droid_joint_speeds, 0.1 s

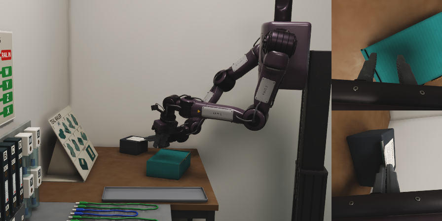R joints 52 17 -126 39 27 -50 28, 691 -262 84, 93 -29 -25, 24 -7 97, 0. L joints 10 -9 -9 86 -8 -78 -18, 557 61 143, 29 -20 -94, -57 -82 -1, 35. Torso joints 939. Base. Camera 204 1823 589, 18 -97 -16, -98 -19 3

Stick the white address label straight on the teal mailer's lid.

[-0.01, 0.00, -0.01, -0.02, 0.02, 0.00, 0.01, 1.00, 0.00, 0.00, 0.00, 0.00, 0.00, 0.00, 0.00, 0.68, 0.000, 0.000, 0.000, 0.00]
